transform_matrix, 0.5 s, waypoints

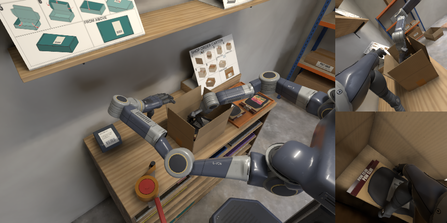R 555 39 60, -28 -1 -96, 96 0 -28, 96, tips 15 -19 119, 21 113 120, 4 112 122, -12 112 119, -28 106 101. L 588 271 283, 0 -37 -93, 0 93 -37, 96, tips 15 36 106, 21 -129 107, 4 -130 108, -12 -131 104, -31 -125 83. Base. Camera 74 647 932, 55 -45 -70, -63 -78 0
right matrix: -0.007 0.959 -0.282 0.555 1.000 0.003 -0.013 0.039 -0.011 -0.282 -0.959 0.060; gripper: 0.096; thumb: 0.015 -0.019 0.119; index: 0.021 0.113 0.120; middle: 0.004 0.112 0.122; ring: -0.012 0.112 0.119; little: -0.028 0.106 0.101
left matrix: -1.000 -0.001 -0.001 0.588 0.000 0.927 -0.374 0.271 0.002 -0.374 -0.927 0.283; gripper: 0.096; thumb: 0.015 0.036 0.106; index: 0.021 -0.129 0.107; middle: 0.004 -0.130 0.108; ring: -0.012 -0.131 0.104; little: -0.031 -0.125 0.083
base: 0.000 0.000 0.000

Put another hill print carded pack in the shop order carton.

right matrix: -0.005 0.960 -0.279 0.555 1.000 0.001 -0.012 0.038 -0.011 -0.279 -0.960 0.051; thumb: 0.012 -0.009 0.122; index: 0.021 0.104 0.123; middle: 0.004 0.108 0.123; ring: -0.012 0.105 0.121
left matrix: -1.000 0.000 -0.001 0.587 0.000 0.928 -0.374 0.271 0.001 -0.374 -0.928 0.283; middle: 0.004 -0.131 0.108; ring: -0.013 -0.132 0.105
